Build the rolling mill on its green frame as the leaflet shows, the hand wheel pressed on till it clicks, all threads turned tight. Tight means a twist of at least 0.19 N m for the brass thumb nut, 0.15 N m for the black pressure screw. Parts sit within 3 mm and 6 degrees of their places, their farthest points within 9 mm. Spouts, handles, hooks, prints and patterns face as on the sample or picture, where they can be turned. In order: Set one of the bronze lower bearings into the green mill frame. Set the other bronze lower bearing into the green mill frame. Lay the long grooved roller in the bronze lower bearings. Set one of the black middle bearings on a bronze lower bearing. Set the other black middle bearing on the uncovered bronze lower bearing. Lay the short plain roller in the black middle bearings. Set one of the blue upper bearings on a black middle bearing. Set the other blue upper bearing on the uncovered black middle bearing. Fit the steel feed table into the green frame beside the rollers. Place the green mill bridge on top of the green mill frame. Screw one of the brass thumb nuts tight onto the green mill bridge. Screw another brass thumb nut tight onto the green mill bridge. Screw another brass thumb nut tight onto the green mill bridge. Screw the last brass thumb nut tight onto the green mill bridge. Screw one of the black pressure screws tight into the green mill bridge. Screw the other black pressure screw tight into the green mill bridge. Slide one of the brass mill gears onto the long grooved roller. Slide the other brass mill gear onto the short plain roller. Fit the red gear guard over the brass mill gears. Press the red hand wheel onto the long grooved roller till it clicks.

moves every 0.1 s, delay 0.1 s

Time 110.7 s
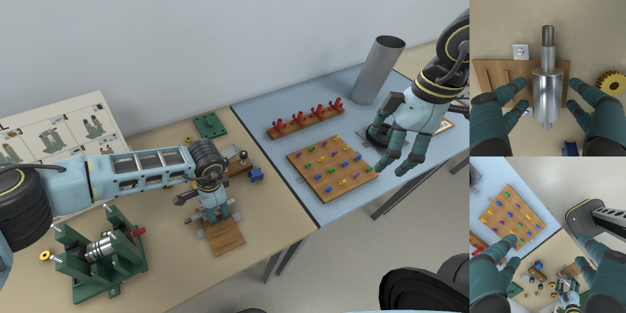C551 R577588328500600500477500403083t519450631i519550631m481550631r481450631e624552270 L486649324500600500455500589058t519537631i519463631m481463631r481537632e426568284

Lt500488500i500512500m500512500
Lt500489500i500512500m500511500r500489500
Lt500490497i500515496m500515496r500485496
Lt500477491i500534485m500535485r500466485
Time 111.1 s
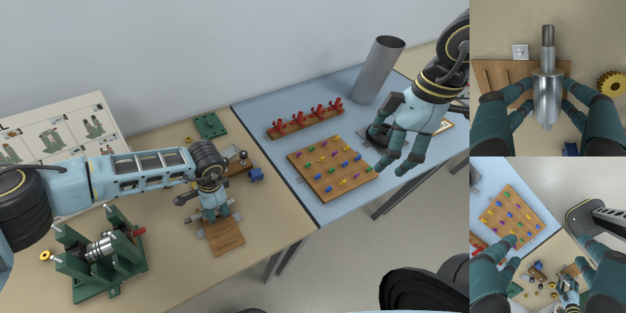C551 R577588328500600500477500403083t519450631i519550631m481550631r481450631e624552270 L486649324500600500455500589037t519526632i519473632m481473632r481526632e426568284

Lt500465481i500549468m500549468r500451468
Lt500464480i500551465m500551465r500450465
Li500551464
Lm500551464
hold
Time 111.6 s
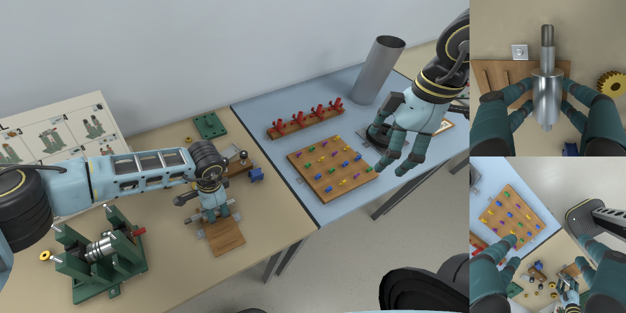C551 R577588328500600500477500403083t519450631i519550631m481550631r481450631e624552270 L486650324500600500455500589034t519524630i519474631m481474631r481524631e426568283

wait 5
L499498499
hold
hold
L499491499
L499483499
L500472499
L500463498
L500451498e493475503
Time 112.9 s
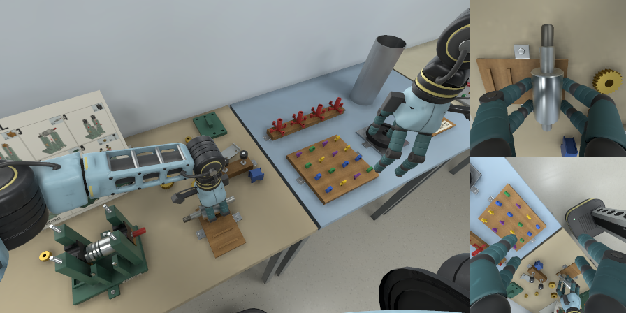C551 R577588328500600500477500403083t519450631i519550631m481550631r481450631e624552269 L486645324500600500455500589034t519524630i519474631m481474631r481524631e425567283

L500437498e492468503
L499428498e491464502
L499424498t500466483e491464500
Re501497501 L499422498e495465500
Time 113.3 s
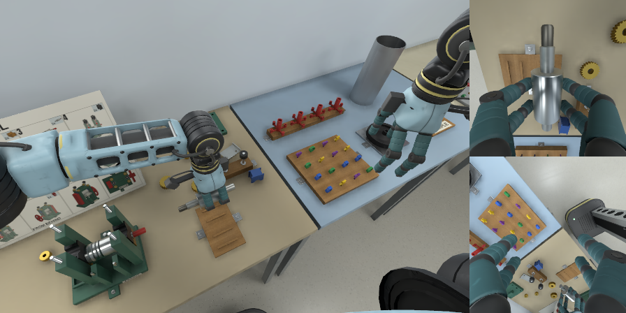C551 R577588328500600500477500403083t519450631i519550631m481550631r481450631e624552269 L486627324500600500455500589034t519524630i519474631m481474631r481524631e422558284

L500423498e497465499
L500430498e499471499
L500442498e501476499
L500460498e502482499
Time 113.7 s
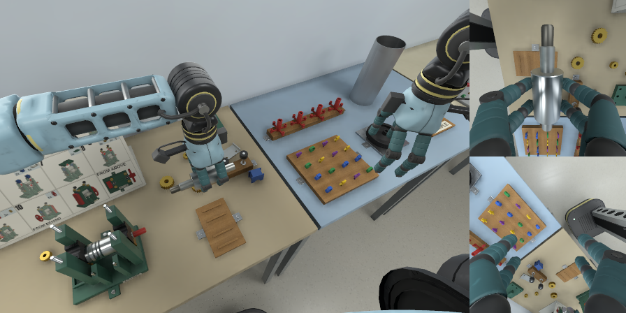C551 R577588328500600500477500403083t519450631i519550631m481550631r481450631e624552269 L486605324500600500455500589034t519524630i519474631m481474631r481524631e420548284

Le503489500
hold
L499495498
hold
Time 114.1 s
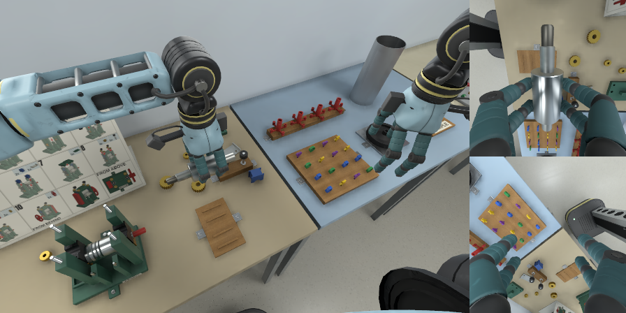C551 R577588328500600500477500403083t519450631i519550631m481550631r481450631e624552269 L486598324500600500455500589034t519524630i519474631m481474631r481524631e421543283

hold
B501501503
B505502513
B510504528
B514507542
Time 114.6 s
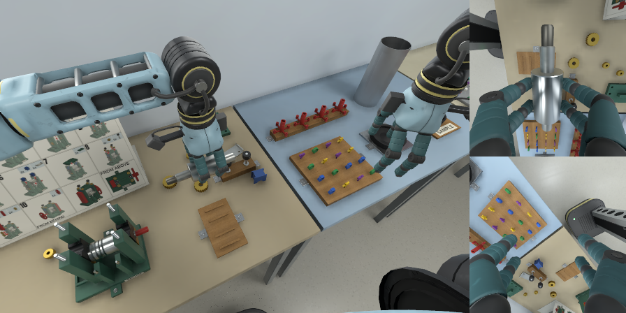C551 R577588328499600500477500403083t519450631i519550631m481550631r481450631e624552269 L486598324499600500455500589034t519524630i519474631m481474631r481524631e421543285

B518510554
B522511563
L498497498 B524512570
B524513573
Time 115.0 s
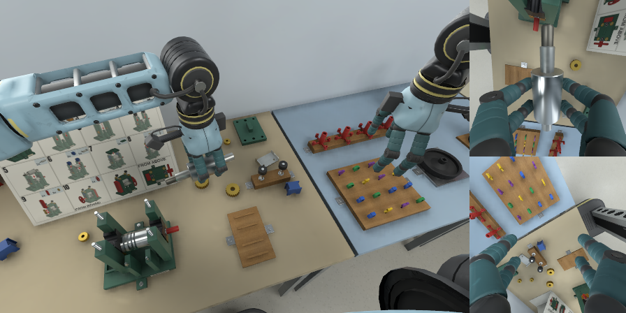C551 R577588328500600500477500403083t519450631i519550631m481550631r481450631e626551265 L485598324500600500455500589034t519524630i519474631m481474631r481524631e423543284

B524513573
B523512570
B522511564
B519510555
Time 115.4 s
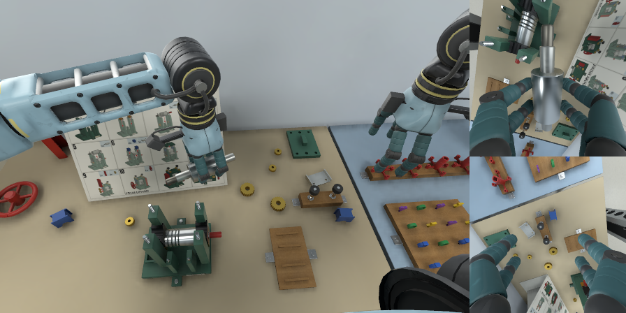C551 R577588327500600500477500403083t519450631i519550631m481550631r481450631e626551265 L486598324500600500455500589034t519524630i519474631m481474631r481524631e423543284

B515508543
B510505530
B505502516
hold
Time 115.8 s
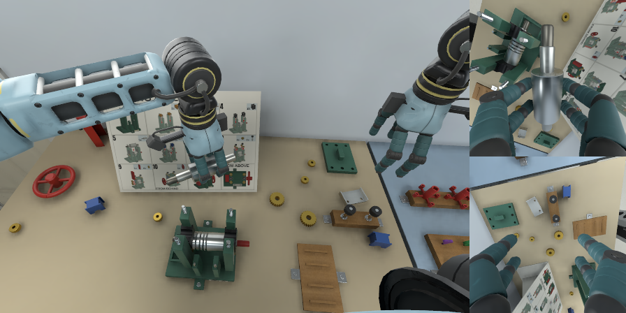C551 R578588327500600500477500403083t519450631i519550631m481550631r481450631e626552267 L487598323500600500455500589034t519524630i519474631m481474631r481524631e422543283

Li500551463m500551463r500451466
hold
hold
hold
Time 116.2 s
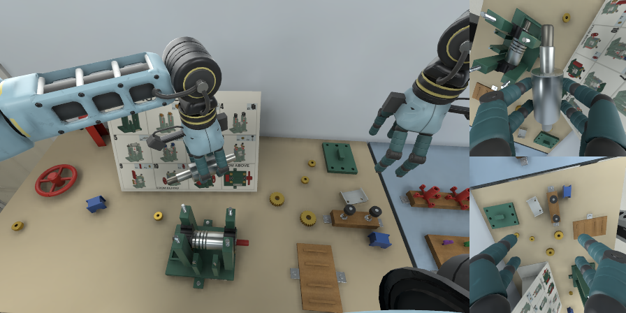C551 R577588328499600500477500403083t519450631i519550631m481550631r481450631e623552269 L486598324499600500455500589034t519524630i519474631m481474631r481524631e420543284

hold
hold
hold
L500484489500506500500
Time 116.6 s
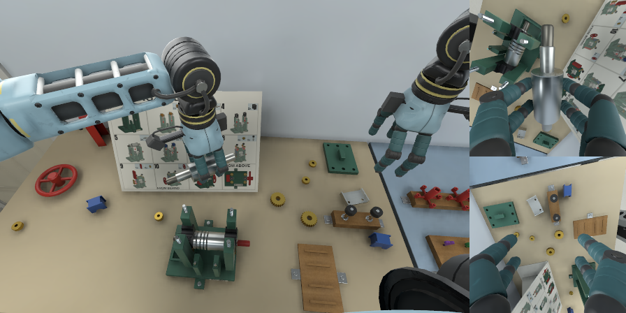C551 R577588328500600500477500403083t519450631i519550631m481550631r481450631e624551269 L486598324500600500455500589034t519524630i519474631m481474631r481524631e421543283

L499473479500512500500
L499466462500520500500
L499470447500526500500
L500493440500530500500
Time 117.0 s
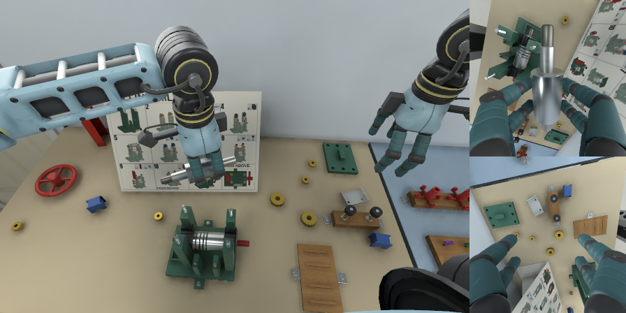C551 R577588328500600500477500403083t519450631i519550631m481550631r481450631e624551269 L486591317500600500467500595034t519524630i519474631m481474631r481524631e418541282

L500519442500531500500
L500538454499526500500
L500546468499520500500
L500540481499512500500
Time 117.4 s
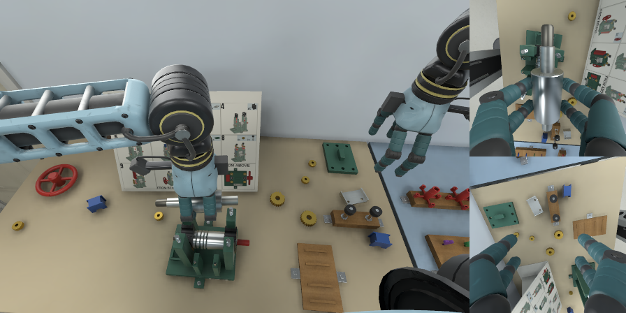C551 R577588328500600500477500403083t519450631i519550631m481550631r481450631e624552270 L487598301500600501498499600034t519524630i519474631m481474631r481524631e413542281

L500530489
L500517494
hold
hold
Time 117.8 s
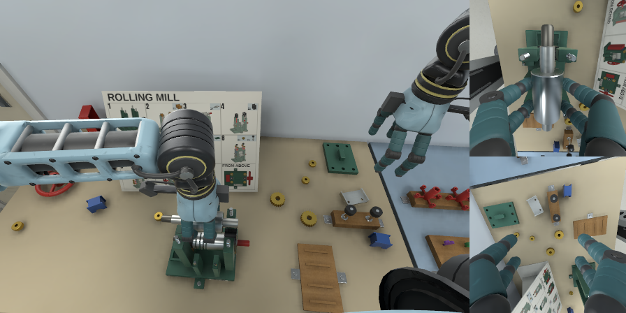C551 R577588328500600500477500403083t519450631i519550631m481550631r481450631e624552269 L487608298500600500505500600034t519524630i519474631m481474631r481524631e413548280

hold
hold
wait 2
L498508499500501499500
L497519499500501498500
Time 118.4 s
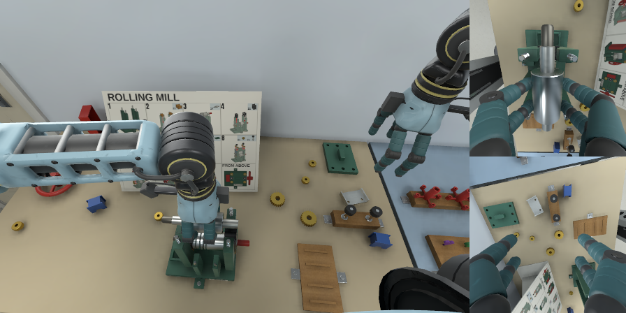C551 R577588328500600500477500403083t519450631i519550631m481550631r481450631e624551270 L487609298500600500506500600034t519524630i519474631m481474631r481524631e413548280

L497528499
L498529499t500467484i500551462m500551462
L499521498
L500511498
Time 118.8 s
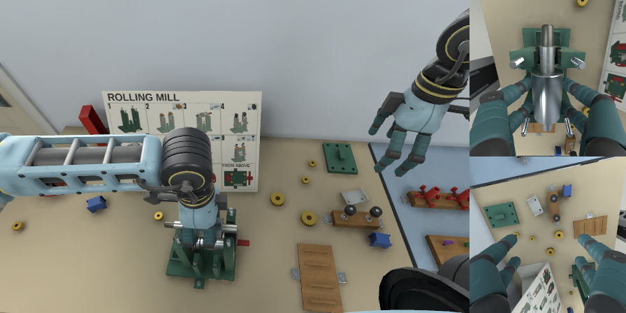C551 R577588328500600500477500403083t519450631i519550631m481550631r481450631e624552270 L486617298501600500506500600034t519524630i519474631m481474631r481524631e412553280

L500502498
hold
hold
hold
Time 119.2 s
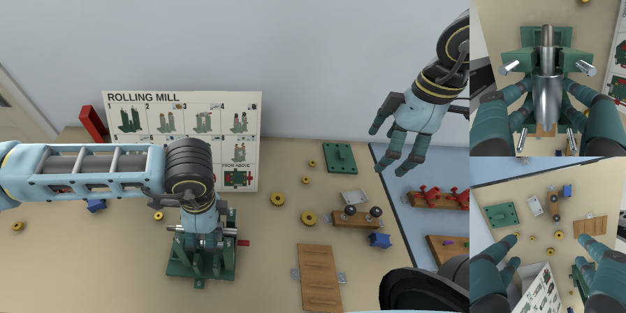C551 R577588328500600500477500403083t519450631i519550631m481550631r481450631e624552270 L486620298502600500506500600034t519524630i519474631m481474631r481524631e412554280

L499498499
L499500499
L500502498
L500503498
L500503498
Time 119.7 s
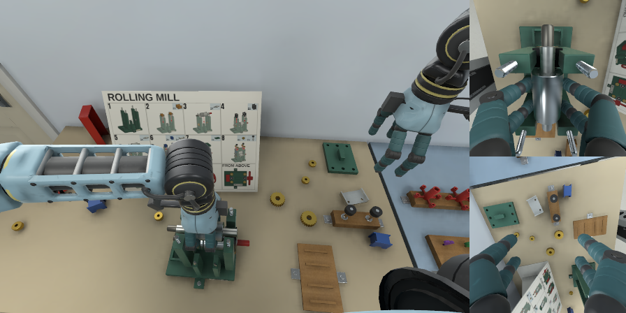C551 R577588328500600500477500403083t519450631i519550631m481549631r481450631e624551270 L487621298502600500506500600034t519524630i519474631m481474631r481524631e412555280

L499504498
L499504498
L499504498
L500504499
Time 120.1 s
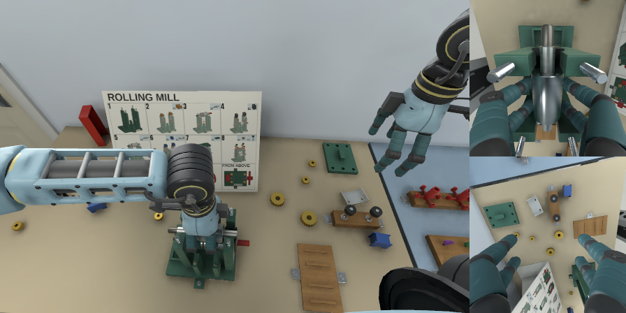C551 R577588328500600500477500403083t519450631i519550631m481550631r481450631e624552270 L487623298502600500506500600034t519524630i519474631m481474631r481524631e412556280

L500504499
L500503499
L500502498
hold
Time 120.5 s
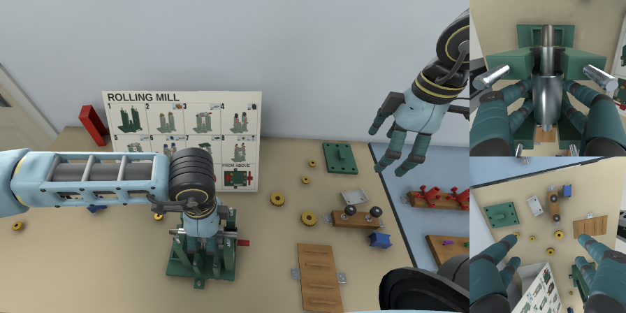C551 R577588328500600500477500403083t519450631i519550631m481550631r481450631e624552270 L487626298501600500506500600034t519524630i519474631m481474631r481524631e412557280

hold
hold
L499497499
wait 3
L499497498500500500500
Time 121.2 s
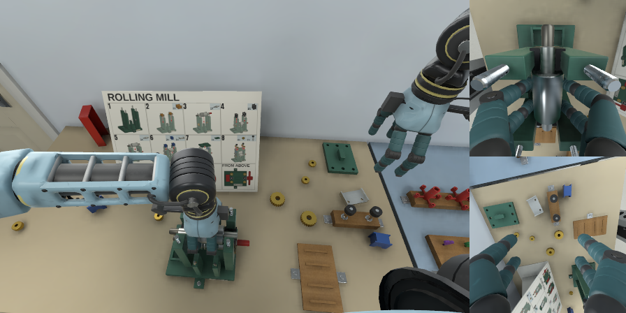C551 R577588328500600500477500403083t519450631i519550631m481550631r481450631e624551270 L487626298501600500506500600034t519524630i519474631m481474631r481524631e413557280

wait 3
Lt500468486i500549465m500549465r500452469
L500499499t500484495i500528488m500528488r500474489
Lt500501500i500499500m500499500r500501500
Lt500502500i500498500m500498500r500502500
Lt500504500i500496500m500496500r500504500
Lt500507500i500493500m500493500r500508500
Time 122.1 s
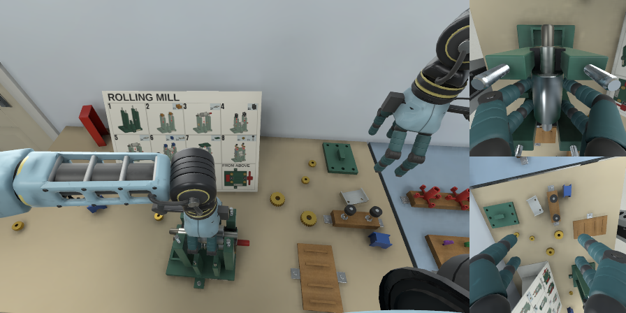C551 R577588328500600500477500403083t519450631i519550631m481550631r481450631e624552270 L487626298501600500506500600038t519527630i519472631m481472631r481527631e413557281

Lt500508501i500493500m500493500r500508500
Lt500505501i500496500m500496500r500505500
L499500498
hold
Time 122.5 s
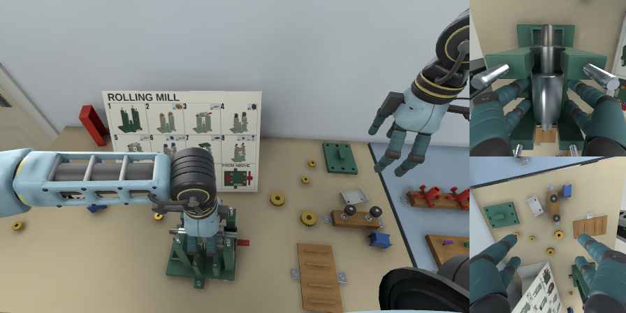C551 R577588328500600500477500403083t519450631i519550631m481550631r481450631e624552270 L487626298501600500506500600053t519535631i519466631m481466631r481534631e413557281

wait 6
L499500499
L499500499501500499500
hold
hold
hold
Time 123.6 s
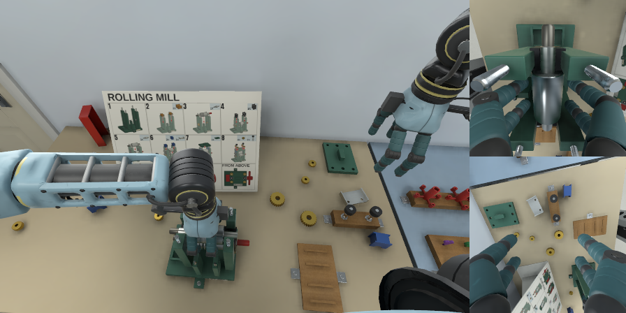C551 R577588328500600500477500403083t519450631i519550631m481550631r481450631e624552270 L487626298502600500506500600053t519534631i519466631m481466631r481534631e412557280

L499489499
L499477499
L499461499
L498449499
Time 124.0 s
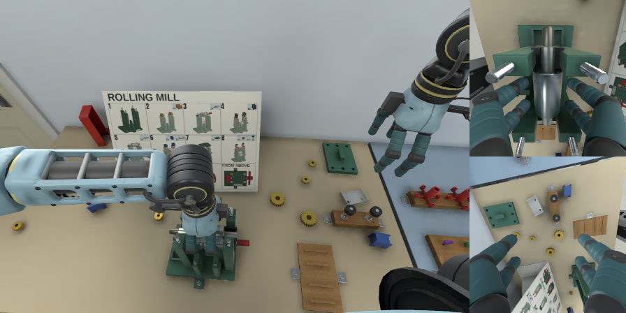C551 R577588328500600500477500403083t519450631i519550631m481549631r481450631e624552270 L487622298502600500506499600053t519534631i519466631m481466631r481534631e412556280

L493442500500499500500
L484441504500498500500t500495500i500505500m500505500r500495500
L464452511499495500500
L443466518499492500500t500495500i500505500m500505500r500495500
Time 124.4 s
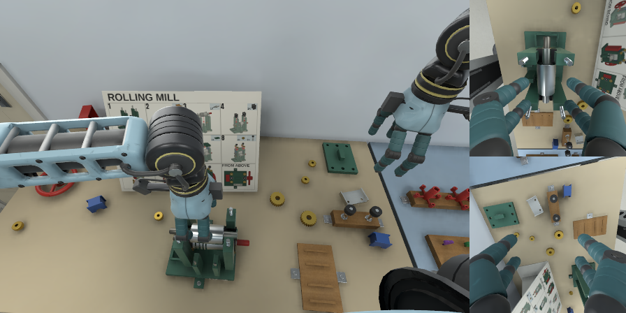C551 R577588328500600500477500403083t519450631i519550631m481550631r481450631e624552270 L484604299502600501505499600049t519532631i519468631m481468631r481532631e409549279

L427481524499489501500t500495499i500507499m500507499r500493499
L420491527500488501500t500487497i500520495m500519495r500481495
L417498528500488501500t500499500i500501500m500501500r500499500
L417503528500488501500t500503501m500496501r500504501
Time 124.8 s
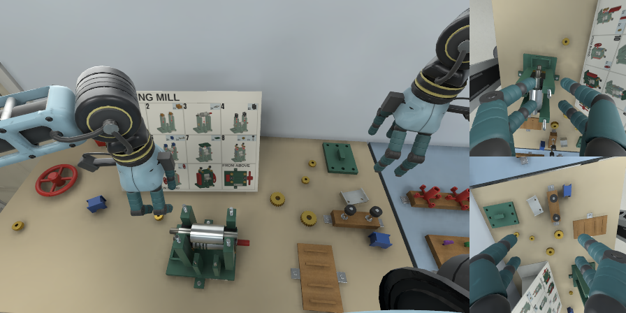C551 R577588328500600500477500403083t519450631i519550631m481550631r481450631e624552270 L462598307502600500494500600026t519522630i519480629m481479629r481520629e397546269

L417510528500487501500
L418519527500487502500
L421530526500486502500
L426541524500486502500e489511484
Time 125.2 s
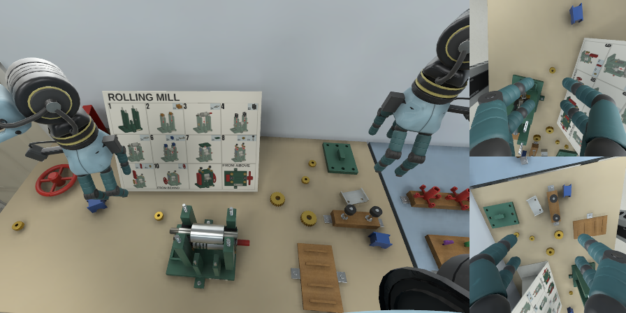C551 R577588328499600500477500403083t519450631i519550631m481550631r481450631e624552270 L437601316502600500480500598039t519528631i519473631m481473631r481527631e387548258

L432552522500487501500i500499500e493515488
L439560520501487501500
L445567517501487502500
L450570515501488502500
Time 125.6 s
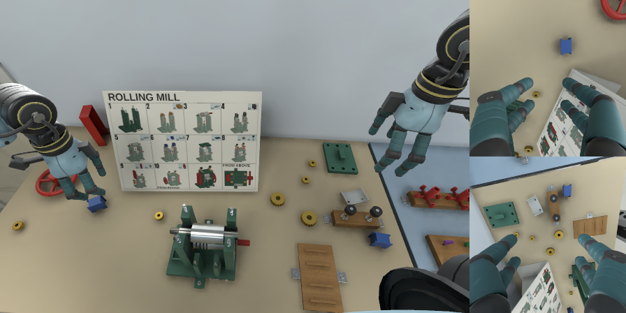C551 R578588328500600500477500403083t519450631i519550631m481550631r481450631e624552270 L416617323502600499466501594040t519528631i519472631m481472631r481528631e385552254

L457565513501489502500
L465555510501491502500
L477537506
L487520502
